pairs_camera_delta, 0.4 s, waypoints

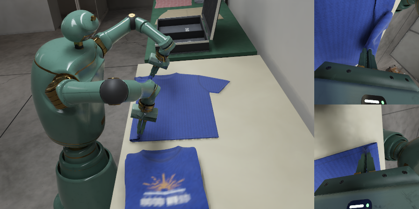R -75 117 1441, -21 84 49, -98 -19 -9, 4. L -27 -171 1844, -38 72 58, -92 -30 -24, 3. Base. Camera 864, -9 -86 -50

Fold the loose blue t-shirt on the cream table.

R: position x=+4 y=+4 z=+3 rotation rx=+0.2 ry=-1.0 rz=+1.6 grip=-2 | L: position x=+38 y=+16 z=+11 rotation rx=-0.5 ry=+0.1 rz=+0.0 grip=-2 | base forward=+0 left=+0 turn_left=+0.0
